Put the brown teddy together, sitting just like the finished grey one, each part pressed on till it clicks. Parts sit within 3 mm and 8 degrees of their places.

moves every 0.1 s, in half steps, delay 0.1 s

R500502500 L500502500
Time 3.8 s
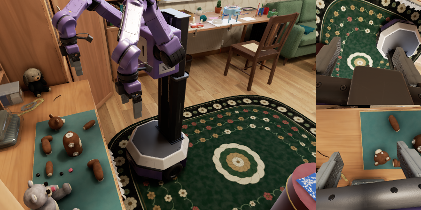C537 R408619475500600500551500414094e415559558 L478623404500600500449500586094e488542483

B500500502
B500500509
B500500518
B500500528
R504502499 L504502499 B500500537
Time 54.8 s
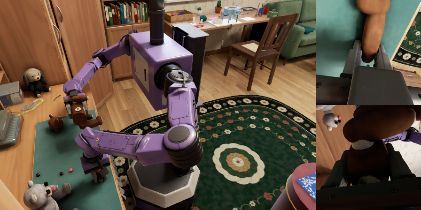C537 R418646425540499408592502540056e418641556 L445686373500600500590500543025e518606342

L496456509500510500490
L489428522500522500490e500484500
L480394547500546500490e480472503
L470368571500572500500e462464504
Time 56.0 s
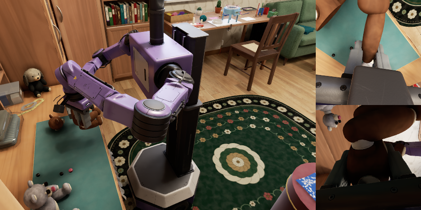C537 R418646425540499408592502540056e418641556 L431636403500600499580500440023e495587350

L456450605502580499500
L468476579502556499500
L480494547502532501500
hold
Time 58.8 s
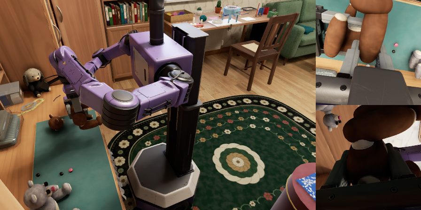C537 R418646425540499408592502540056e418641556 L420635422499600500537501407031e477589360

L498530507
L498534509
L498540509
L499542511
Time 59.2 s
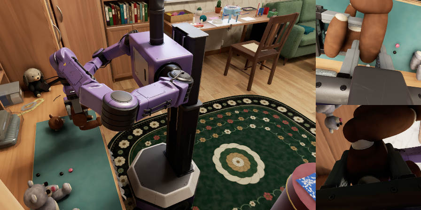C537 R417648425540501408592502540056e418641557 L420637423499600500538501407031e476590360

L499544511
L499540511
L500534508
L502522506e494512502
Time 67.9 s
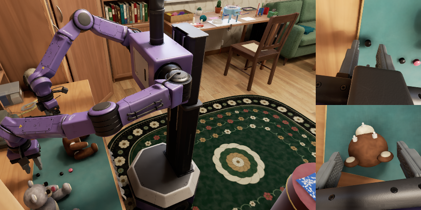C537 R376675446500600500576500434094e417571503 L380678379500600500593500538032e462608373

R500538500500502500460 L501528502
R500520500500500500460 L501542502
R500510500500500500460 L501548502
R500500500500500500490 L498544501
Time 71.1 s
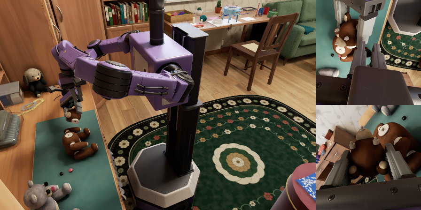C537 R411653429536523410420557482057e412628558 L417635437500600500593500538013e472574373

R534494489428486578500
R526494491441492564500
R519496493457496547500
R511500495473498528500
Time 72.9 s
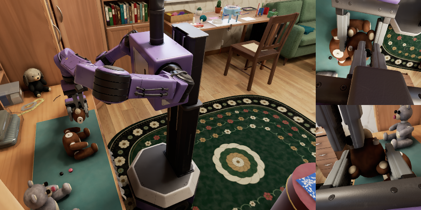C537 R417651426538500408408500462057e422646557 L417643435500600500593500538013e471576372

hold
L500508500
L500514500
L500518500
L500520500e497510497
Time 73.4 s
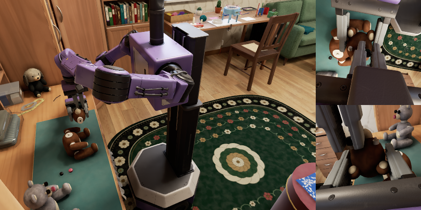C537 R417651426538500408408500462057e422647557 L418643435500600499593501538013e471576372

R502498499500500500500
R502496499
L502502499
L500492500
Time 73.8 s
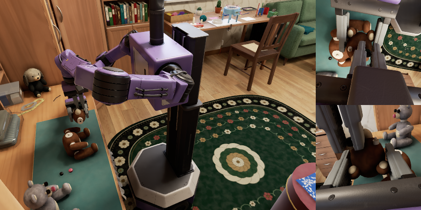C537 R417652427538500408408500462057e422647557 L417644435500600499593501538013e470577372

L500490500
hold
hold
hold
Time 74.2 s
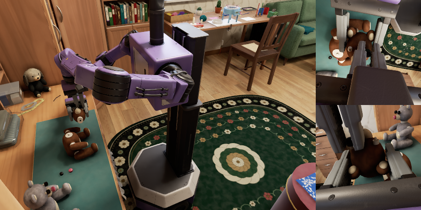C537 R417651426538500408408500462057e422646557 L418643435500600499593500538013e471577372

L500500500500500500510
L500500500500500500509
hold
hold
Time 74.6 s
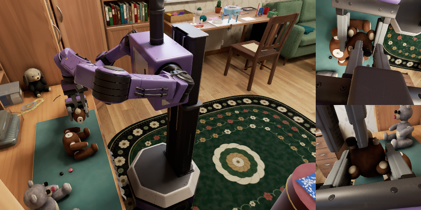C537 R417651426538500408408500462057e422646557 L418642435500600500593500538022e471577372

L500498500
L500478500
L499458498
L499452496
L499458490500498500500
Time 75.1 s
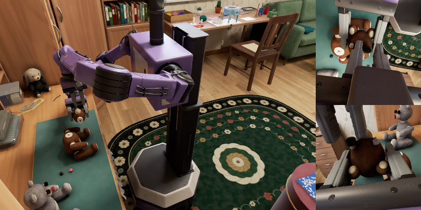C537 R417651426538500408408500462057e422646557 L417639435500600499593500538022e471575372

L493466469500490500500e519488486
L485472438500482500511
L472482398500470500500
L463496365500462500500
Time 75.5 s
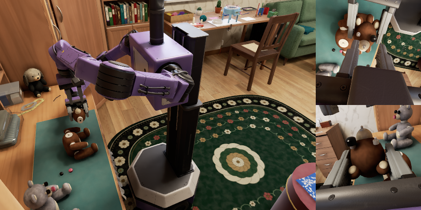C537 R417651427538500408408500462057e422646557 L416633430500600500591500543033e474573371

L459524350500454500500e540522450
L461558349500450500500e532540450
L464602361500446500500
L467636372500444500500
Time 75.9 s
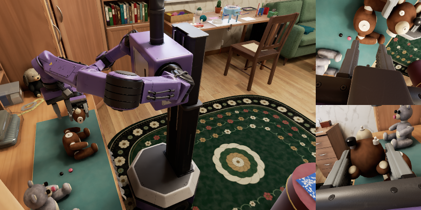C537 R417651426538500408408500462057e422646557 L409638405500600500576500565033e481578362

L469658386500444500500e502566470
L471666394498446501500e496572476
L474660404498450501500
L479646415498456501500
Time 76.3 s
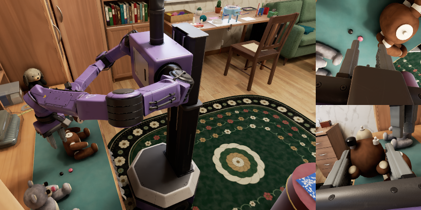C537 R417651426538500408408500462057e422646557 L405659390500600500557499582033e481586358

L484614434499466502500
L487584454499476502500
L493548475499486502500
L496526486
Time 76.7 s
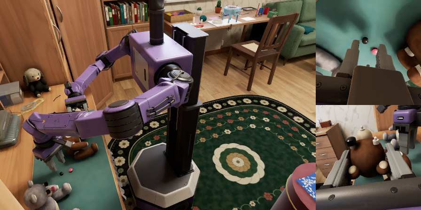C537 R417651426538500408408500462057e422646557 L403676380500600500541500591033e479595357

hold
hold
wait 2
L499514502
L499528502
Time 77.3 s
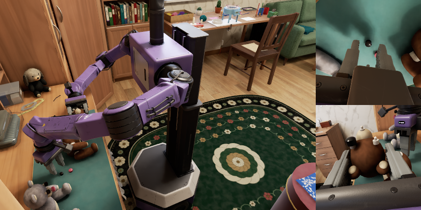C537 R417651426538500408408500462057e422646557 L402678379500600500539500592033e478596357

L501542502e494518502
L501548502e492522502
L500542500e494520502
L501530502e496512501
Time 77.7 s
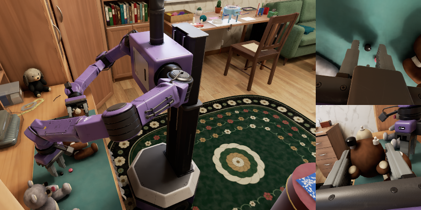C537 R417651426538500408408500462057e422646557 L402683379500600500539500592033e477598358

L500518500
L500510500500500500467
L500504500
hold
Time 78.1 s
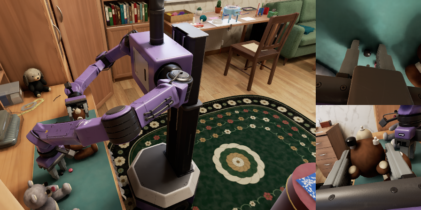C537 R417651426538500408408500462057e422646557 L402686379500600500539500592033e477601358

hold
L500500500
L500492500
L501480502
L501456510500504500500
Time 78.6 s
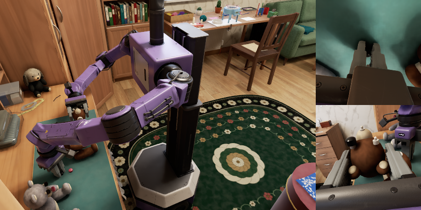C537 R417651426538500408408500462057e422646557 L402686379500600500539500592013e477600358

L502428522500512500500
L506396544502524499500e514448498
L509368564502534499500e515438502
L513350584502544499500e511432509
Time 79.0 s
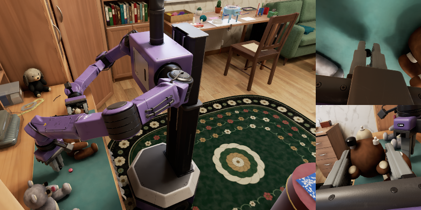C537 R417651426538500408408500462057e422646557 L402674383500600500545500589013e479593357

L514342596500550500500e505426519
L516344605500556500500e499426527
L517352614500558500500e491428536
L521376629499558498500e481436545
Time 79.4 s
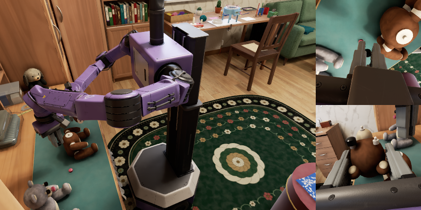C537 R417651426538500408408500462057e422646557 L404654395499600500563500577013e479586359

L521406644499556498500e469448554
L523444653499554498500e461462561
L522472649500548500500e457474562
L518490626502538499500
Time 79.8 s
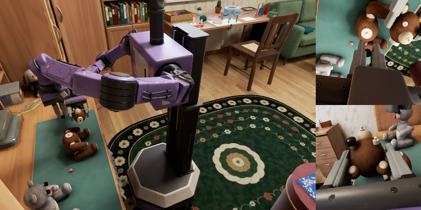C537 R417651426538500408408500462057e422646557 L407637415500600500584500555013e475577367

L515498591502526499500
L509502556502516499500
hold
hold
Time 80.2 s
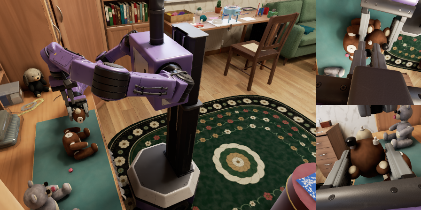C537 R417651427538500408408500462057e422646557 L409635432500600500592500540013e470575374

hold
hold
L501512498
L505524495
L506538490498500501500
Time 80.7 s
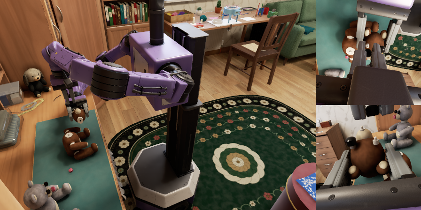C537 R417651426538500408408500462057e422646557 L410635433500600501592500538013e469575374

L506544490
L502538493
L501526498
hold
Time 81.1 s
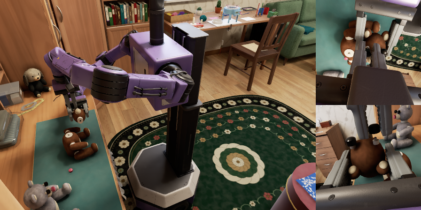C537 R417651426538500408408500462057e422646557 L410641432500600500592500538013e469577373

L502508499
hold
hold
hold
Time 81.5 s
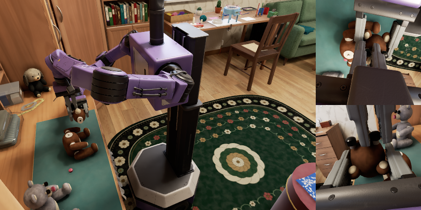C537 R417651426538500408408500462057e422646557 L411642432500600500592500538013e469578373

hold
L500508500e499506496
L500512500
L500518500
L500520500
hold
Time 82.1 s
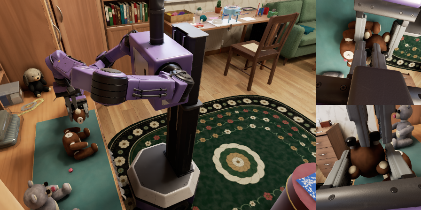C537 R417652426538500408408500462057e422646557 L410643432500600500592501538013e469579373

L500514500
L500502500
L502490499
L502490499
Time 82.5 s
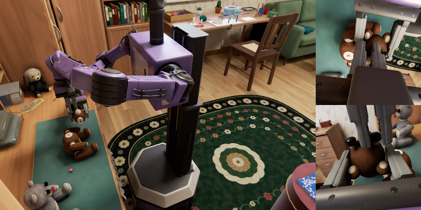C537 R417652427538500408408501462057e422646557 L410644432500600500592501538013e469579373

hold
hold
hold
L500498500500500500510
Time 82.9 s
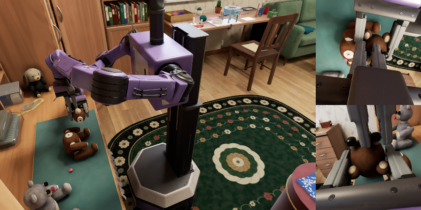C537 R417651426538500408408500462057e422646557 L411642432500600500592500538013e469578373

L500498500500500500509
hold
hold
L500498500
L500478500
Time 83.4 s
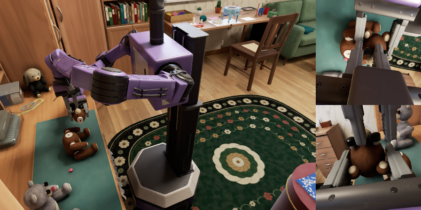C537 R417651426538500408408500462057e422646557 L411642432500600500592500538022e469578373

L500458500
L500452500
L496460495500496500500
L486468479500484500500e510486499
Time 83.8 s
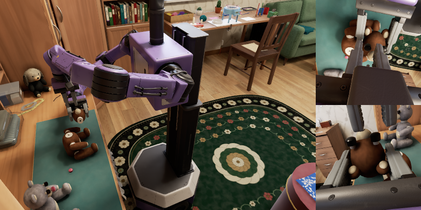C537 R417651426538500408408500462057e422646557 L410637432500600500592501538022e470576373

L469474455500468500513
L450478424500446500500
L435486400500426500500
L433504386500412500500e507496494
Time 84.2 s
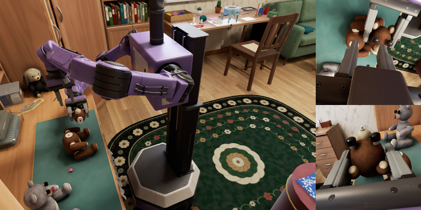C537 R417651426538500408408500462057e422646557 L407632427500600500587500550035e471574373

L440526380500402500500e508504490
L466560383500394500500e514512475
L492592388500390500500e523516465
L520620399500390500500e532518456
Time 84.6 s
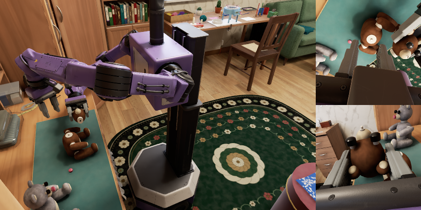C537 R417651427538500408408500462057e422646557 L397634409500600500553500585035e472574372

L539636408498392501500e535520453
L550644416498394501500e537524453
L553646421500394500500
L552640426500400500500
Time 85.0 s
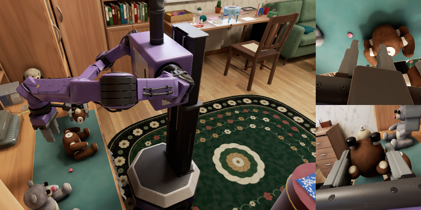C537 R417651426538500408408500462057e422646557 L401653394500600500498500600035e477578365

L548628433500410500500
L538600448500430500500
L527570463500450500500e512514484
L515540479
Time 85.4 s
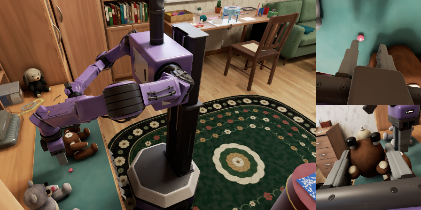C537 R417651426538500408408500462057e422646557 L409675383500600500447500585035e480583360

L508520490500486500500
hold
hold
hold
